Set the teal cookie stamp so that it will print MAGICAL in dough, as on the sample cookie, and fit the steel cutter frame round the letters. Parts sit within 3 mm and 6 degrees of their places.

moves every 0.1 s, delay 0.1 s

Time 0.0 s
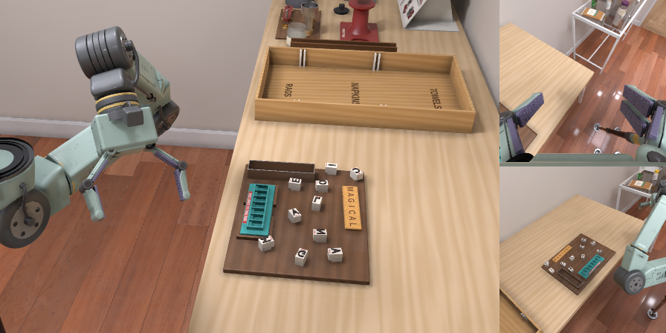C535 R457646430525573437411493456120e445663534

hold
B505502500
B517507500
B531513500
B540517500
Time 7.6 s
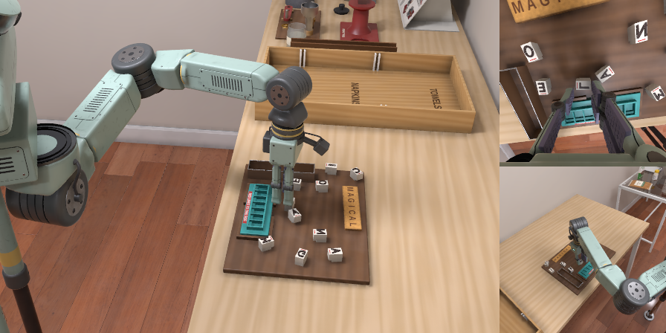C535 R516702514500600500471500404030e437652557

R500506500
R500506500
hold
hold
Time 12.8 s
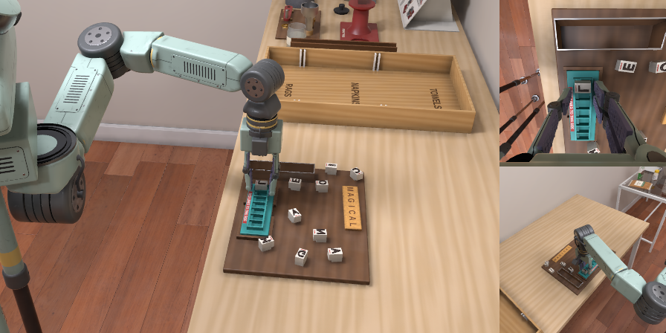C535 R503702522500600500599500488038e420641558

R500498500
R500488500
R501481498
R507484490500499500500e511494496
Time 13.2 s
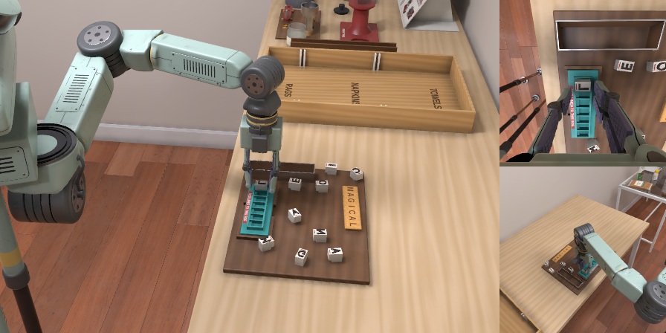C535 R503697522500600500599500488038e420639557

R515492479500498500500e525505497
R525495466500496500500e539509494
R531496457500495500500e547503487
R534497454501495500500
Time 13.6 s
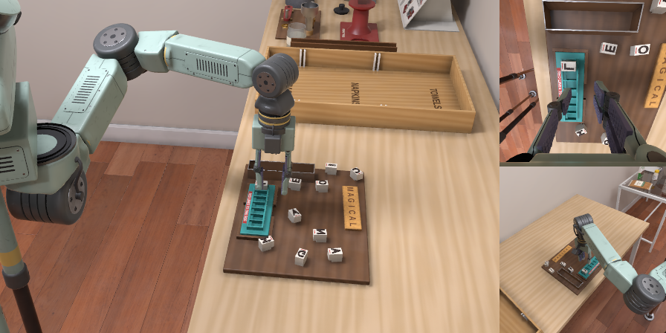C535 R512695510500600499600500493038e434640554

R534498453500495500500
R534500453500495499500
R533502454500494499500
R533503454500495499500
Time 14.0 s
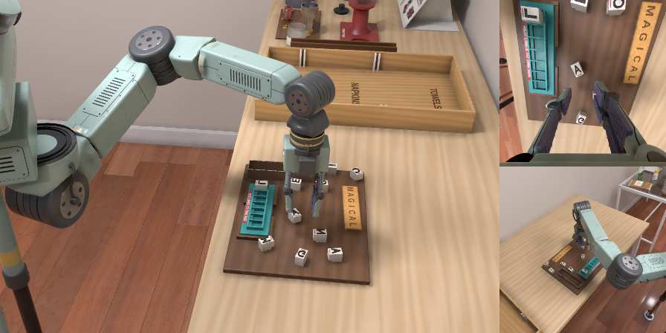C535 R526694490499600500600501500038e454637543

R533504455499495499500
R526508465500496500500
R518510476500497500500
R509507487
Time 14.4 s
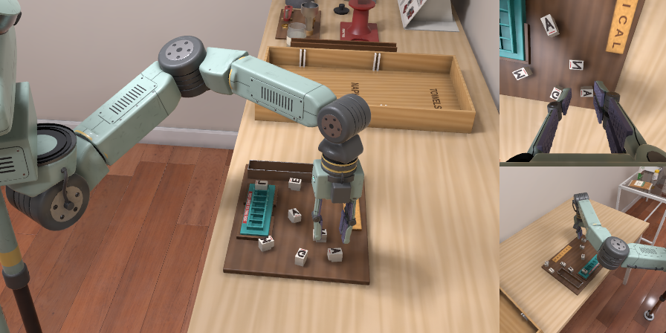C535 R538697475499600500600501506038e468638531

R503503496
hold
hold
hold
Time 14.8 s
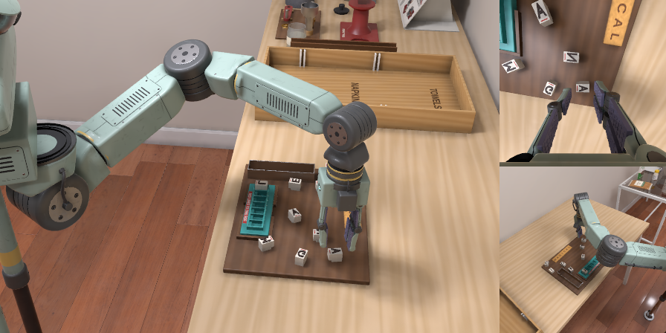C535 R538698474499600500600501507038e469639531

hold
R500500501
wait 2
R500501500
R500507500e501507503
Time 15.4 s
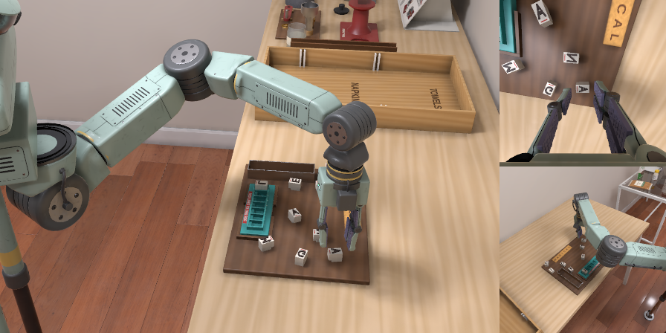C535 R538698474500600500600500507038e468639531

R500513500
R500515500
R500513500
R499508500
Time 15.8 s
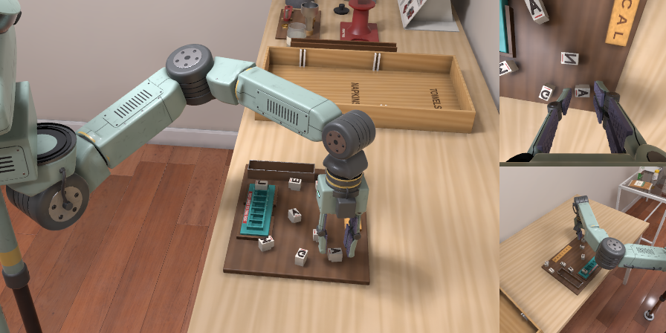C535 R538704474499600500600501507038e469642532

hold
hold
hold
R500500500500500500481
hold
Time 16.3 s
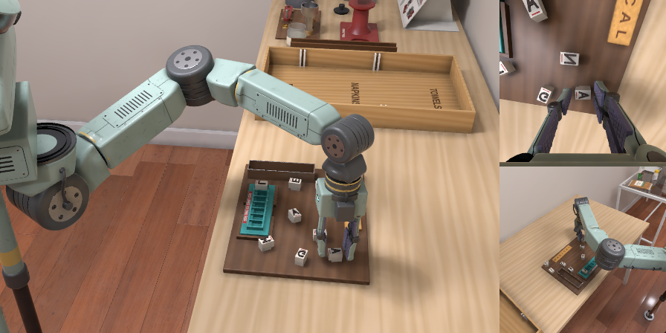C535 R538704474500600500600500507038e469642532

hold
hold
hold
hold
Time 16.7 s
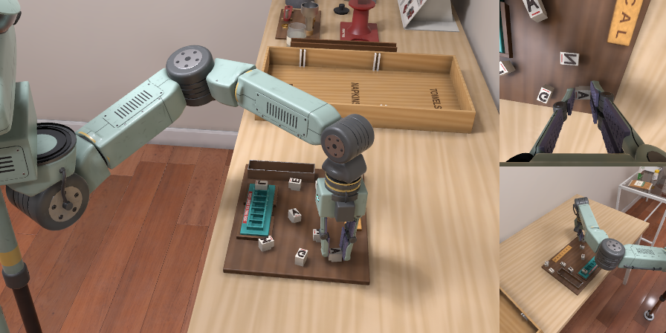C535 R538704474500600500600500507026e469642532

R500492500
R500477500500500500492
R497469505
R490473513500502500500
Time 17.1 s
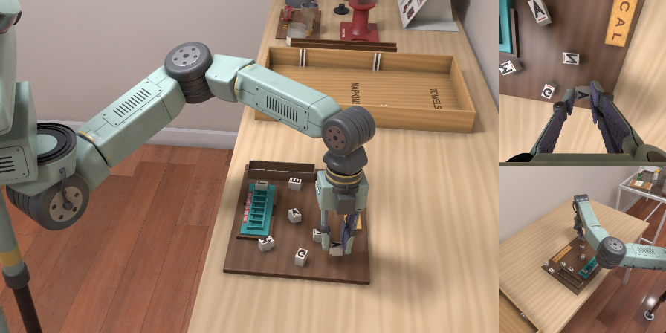C535 R538697474500600500600500506025e468639532

R481482526500503500500
R473490536500504500500
R468495543500505500500
R466497545500505501500
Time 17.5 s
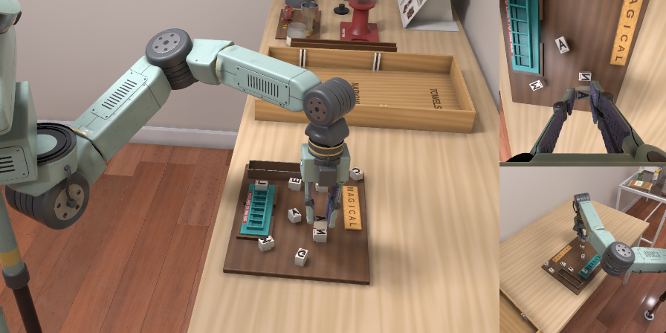C535 R528691488501600500600499501025e455636542

R466499545500505501500e457506528
R466501544500505501500
R466503545500505501500
R467503544500505501500
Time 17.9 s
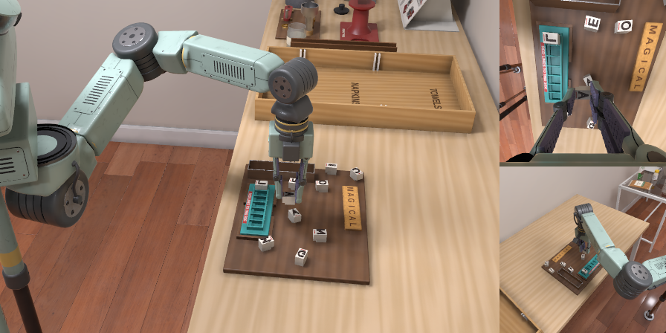C535 R513691507500600500600500494025e436639553

R470506540500505500500
R476509532500504500500
R485509520
R494505508501501501500
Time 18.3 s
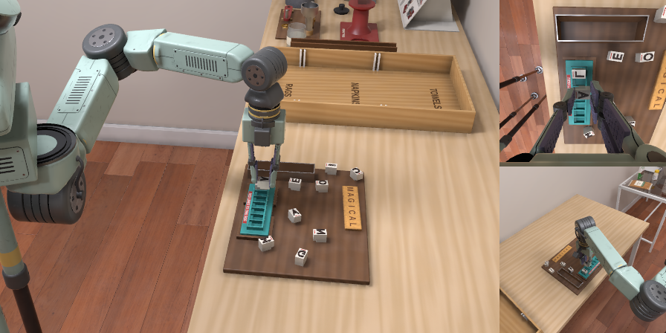C535 R503694520501600499599499488025e421642558

hold
hold
hold
R500501501
R500504500
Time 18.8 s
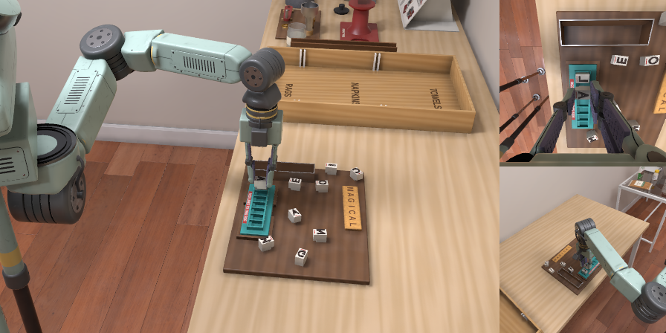C535 R503695520500600500599500488025e421642558

R500506500
R500506500
R500505500
R500506500
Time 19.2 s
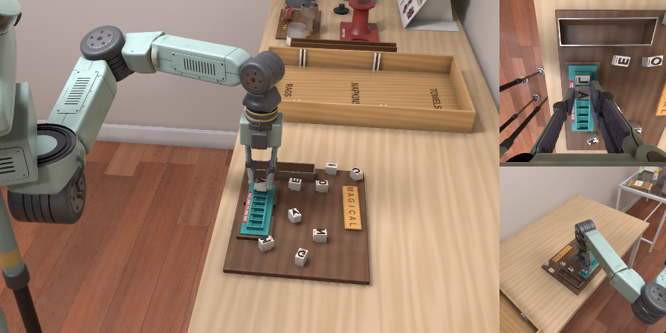C535 R503697521500600500599500488025e421643558

R501506500
R501506500
R500505500
R500505500
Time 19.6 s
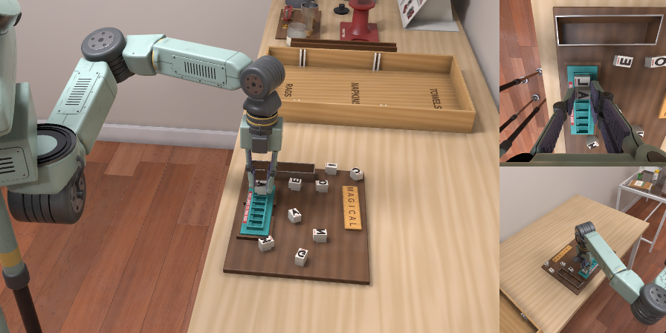C535 R503699521500600500599500488025e421644559

R500506500
R500506500
hold
hold
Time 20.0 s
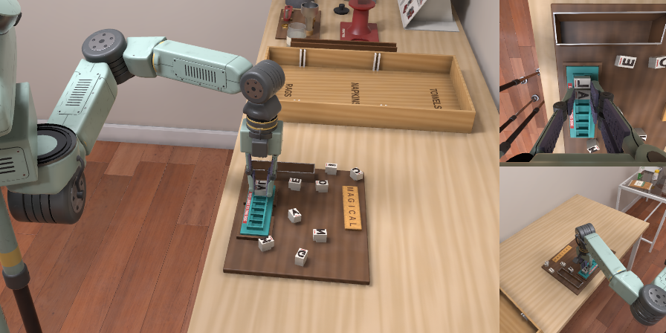C535 R503701521500600500599500488025e421645559

R500501500500500500513
hold
hold
hold
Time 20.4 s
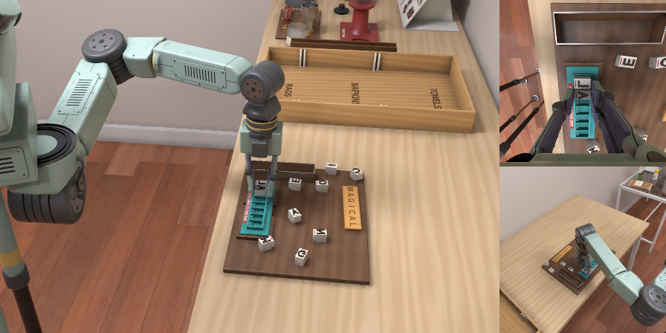C535 R503702521500600500599500488034e421645559

R500500500
hold
R500498500
R500488500
R503481501500501500500e503495498
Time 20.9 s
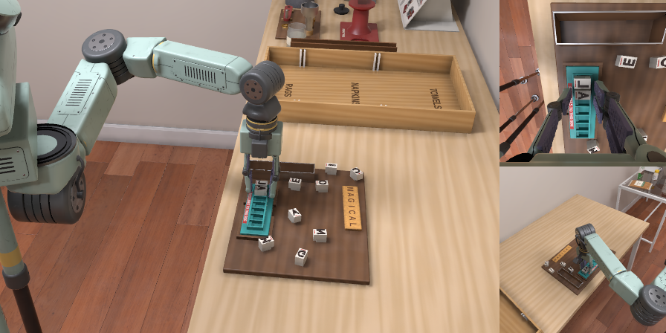C535 R503701521500600500599500488039e421644559

R512484504500506500500
R524492509500513500500
R538496514500521500500
R548496518500527500500
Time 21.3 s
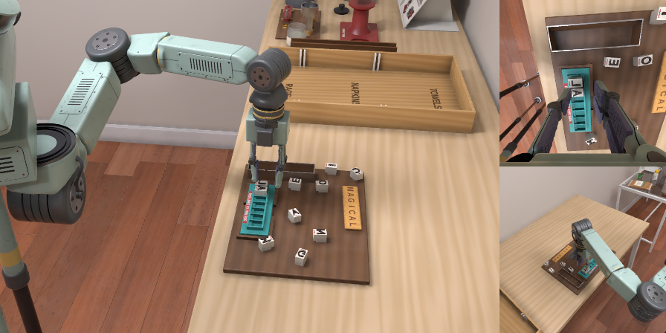C535 R510695523500600500597500475039e429645557

R553497519500530500500
R553499520500530500500
R552500520501530499500
R554502520501531499500
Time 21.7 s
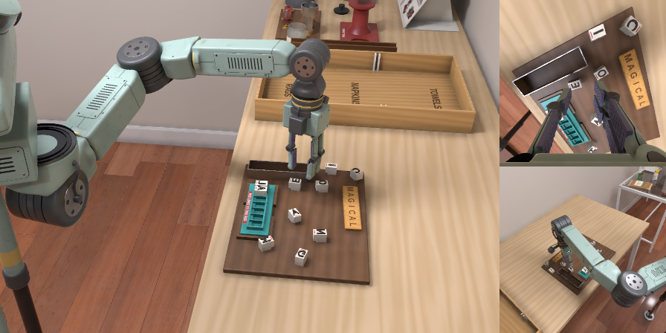C535 R529694530499600499582500442039e443647553

R553504519501530499500
R551505518501528499500
R541508515501523498500
R529510511501517498500
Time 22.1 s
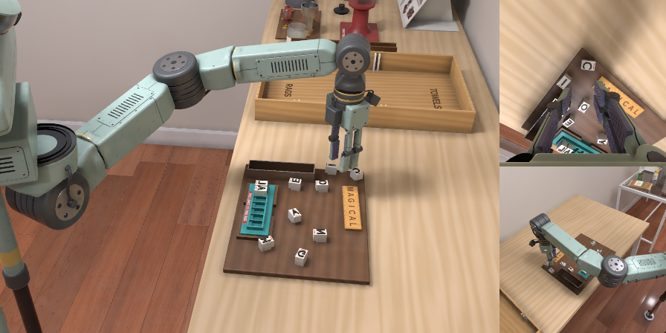C535 R553696539499600499546500411039e466651538

R515507507501509499500
R506503503501503499500
hold
hold
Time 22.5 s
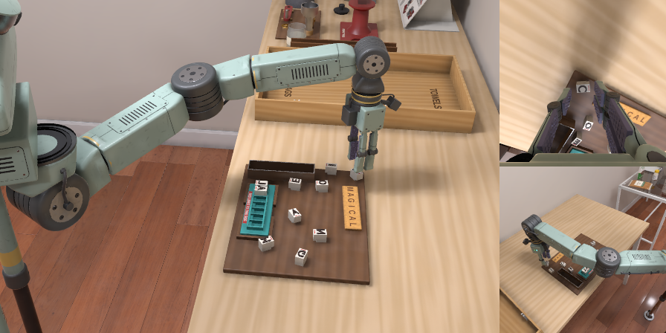C535 R559698541500600500536500407039e470653535

R500507500500494500500
R500514499500490500500
R500516499500492500500
R500513500
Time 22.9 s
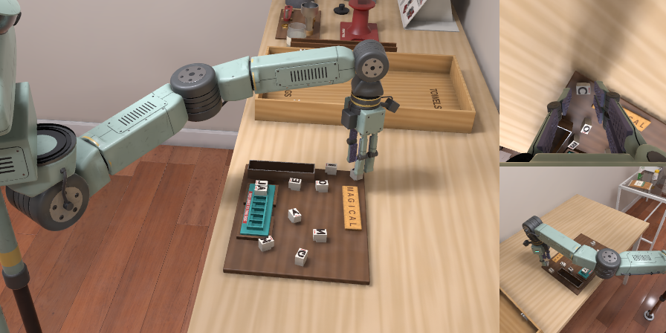C535 R559702541500600500544500410039e469655536

R500507500
hold
hold
R500500500500500500480
hold
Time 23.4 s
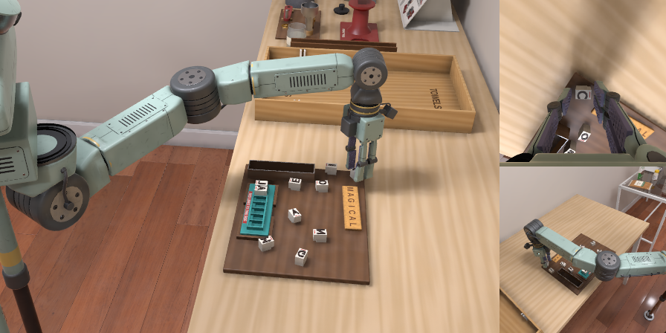C535 R558704541500600500545500410039e469656537

hold
hold
hold
hold
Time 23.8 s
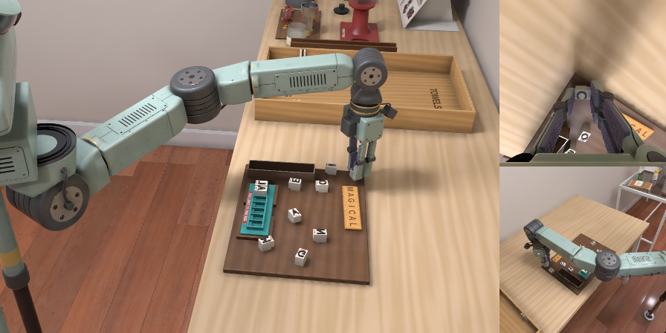C535 R558704541500600500545500411026e469656537

R500497500
R500484500500500500492
R499471499500501500500
R491470495500510500500
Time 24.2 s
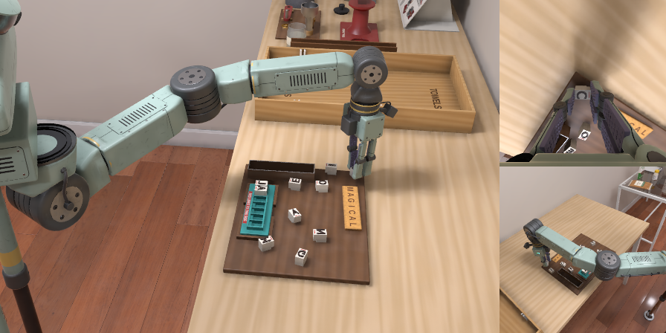C535 R559702541500600500545500411025e469654536

R481478491500521500500
R469487487500534500500
R460492483500544500500
R455496480500548501500
